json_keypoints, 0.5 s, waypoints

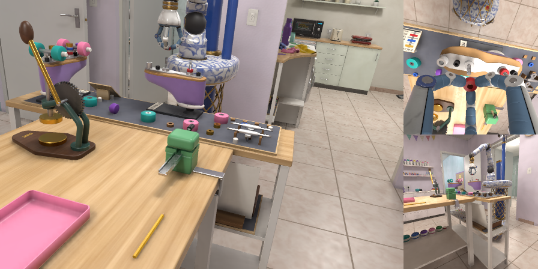R 440 31 1047, 2 1 -100, 29 96 1, 19, tips 0 -18 132, 15 8 132, -15 9 132. Base. Camera 1644 563 1246, -88 -26 -39, -32 94 10
{"arm": {"points": [437.7, 29.8, 1166.8, 434.4, 12.2, 1046.6, 445.8, 49.1, 1047.1], "thumb": [0.0, -17.8, 131.8], "index": [14.8, 8.4, 132.0], "middle": [-14.7, 8.5, 131.9]}, "base": [0.0, 0.0, 0.000]}

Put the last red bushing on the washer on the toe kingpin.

{"arm": {"points": [438.9, 26.1, 1167.7, 438.0, 15.1, 1047.6, 445.0, 37.9, 1047.8], "thumb": [0.0, -5.9, 124.0], "index": [-0.2, -1.4, 120.8], "middle": [0.4, -2.2, 119.9]}, "base": [0.0, 0.1, 0.000]}
